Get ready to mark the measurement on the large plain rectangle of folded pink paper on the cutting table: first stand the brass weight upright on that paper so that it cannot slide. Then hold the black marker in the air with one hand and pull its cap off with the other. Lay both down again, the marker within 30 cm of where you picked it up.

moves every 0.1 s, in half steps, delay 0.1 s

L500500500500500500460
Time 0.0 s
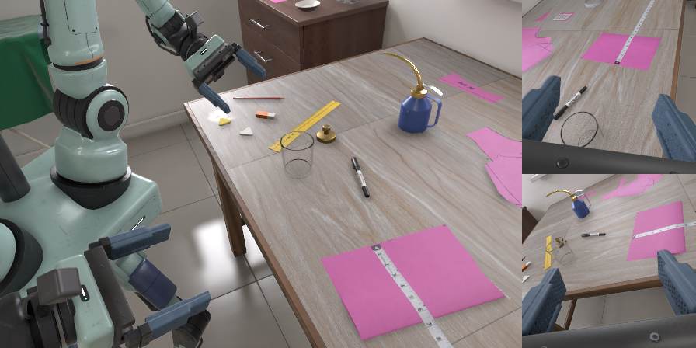C540 R472593320576528559553527420094e387514294 L488589421568539438427538443094e429506418

L507504508499496503460
L519512520499492507460
L538524541499484513486
L556538559497476520500
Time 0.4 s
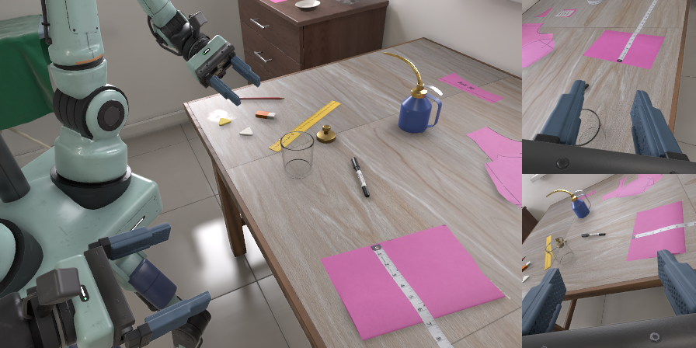C540 R472593320576528559553527419094e387514294 L490590423569541440427536441043e429506418

L568548574497470525500
L574554578496468527500
L576556577498468527500
L575560575498466527500
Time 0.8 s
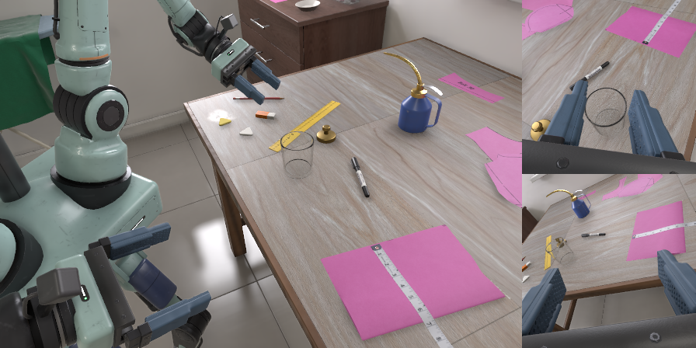C540 R472593320576528559553527420094e387514294 L502599435571550451434524429043e434508426

L575562574498466529500
L574566572497466529500
L572568568497466529500
L572572566498464527500
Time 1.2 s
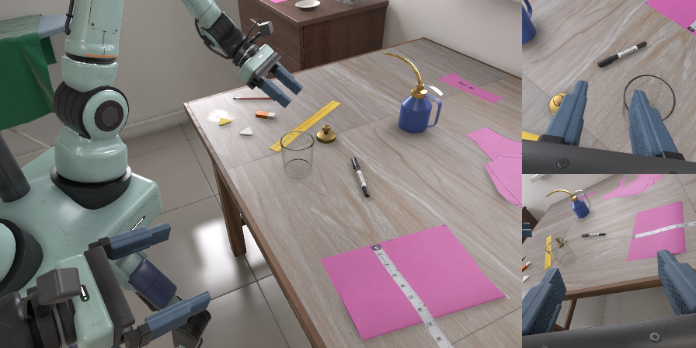C540 R472593320576528559553527419094e387514294 L515610448570562464446512417043e441513436

L569574561498466527500
L568578557498466527500
L560570547499470524500
L547558537499476520500
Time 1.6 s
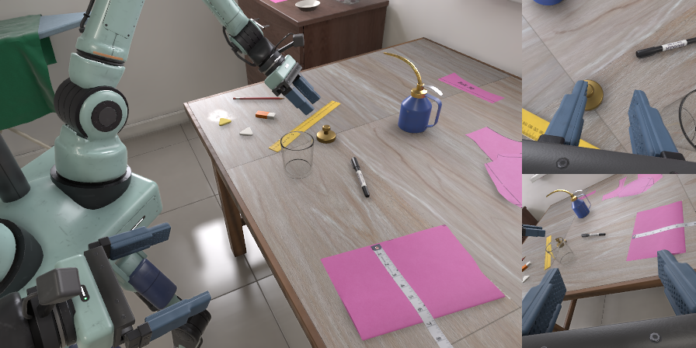C540 R472593320576528559553527419094e387514294 L528623458564573476463503407043e450521444

L529536523501484513500
L513518512
hold
L501500502
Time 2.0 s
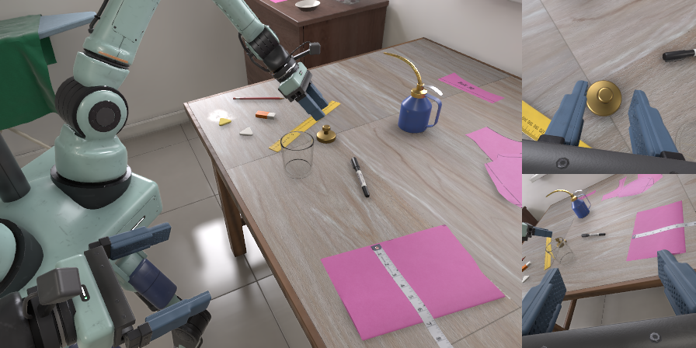C540 R472593320576528559553527419094e387514294 L533630462561577482471500404043e456527448

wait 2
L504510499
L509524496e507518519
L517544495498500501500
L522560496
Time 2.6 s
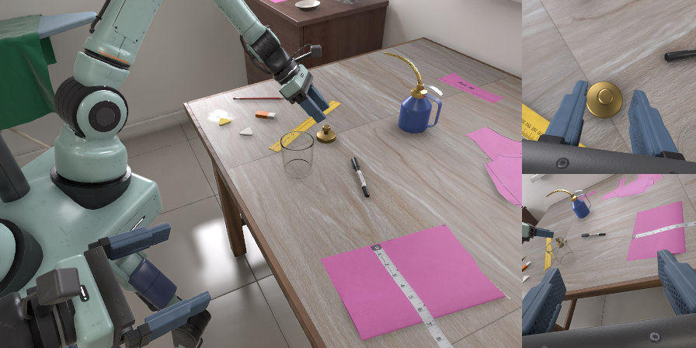C540 R472593320576528559553527420094e387514294 L534632461561577482471500404043e456528449

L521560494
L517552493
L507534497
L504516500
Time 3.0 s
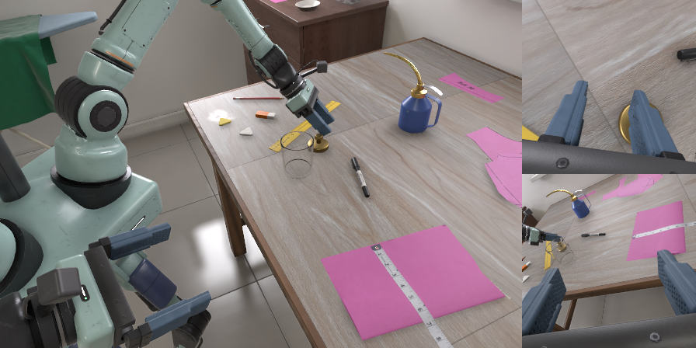C540 R472593320576528559553527420094e387514294 L537642460560578481471500404043e460535454

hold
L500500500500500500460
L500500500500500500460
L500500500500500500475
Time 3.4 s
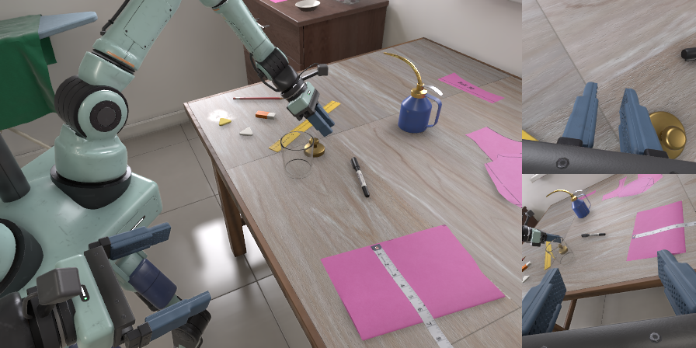C540 R472593320576528559553527420094e387514294 L537643461560577481471500404010e461537455

hold
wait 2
L499492498499506498540
L500482494499514498540
L496466489499526498531
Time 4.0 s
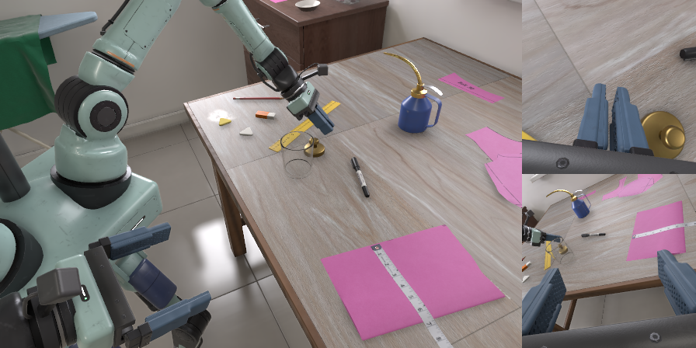C540 R472593320576528559553527420094e387514294 L537642460561577480469500405025e461537455

L492458480499536498500
L484456472500542500500
L480462461500544500500
L473470455499544498500
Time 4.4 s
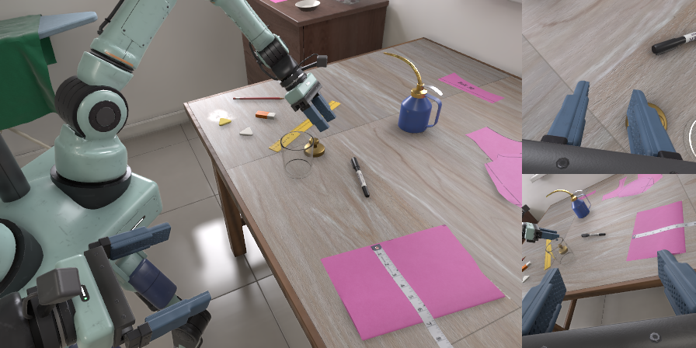C540 R472593320576528559553527420094e387514294 L535635457555577468450500413040e460534453

L468480452499544498500
L465498456497544499500
L467514459497544499500
L475536469497538499500
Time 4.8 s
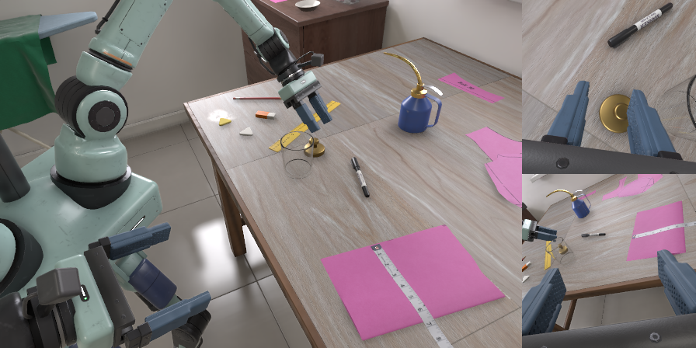C540 R472593320576528559553527420094e387514294 L530632449546576454429500430040e459532451

L484550481499530498500
L492552490500518500500
L497544497
L500526500
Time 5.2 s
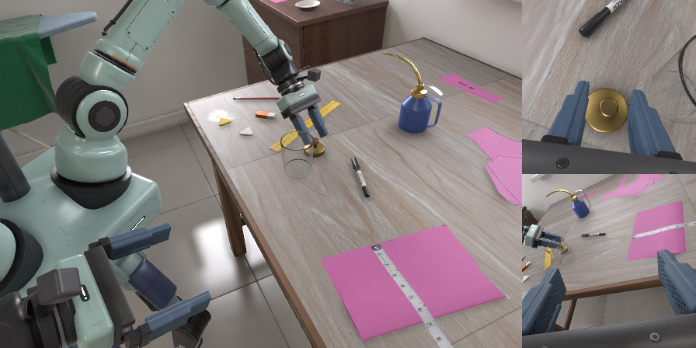C540 R472593320576528559553527420094e387514294 L527640445537575446418500443040e463538454

L500512500
hold
L500500500500500500460
hold
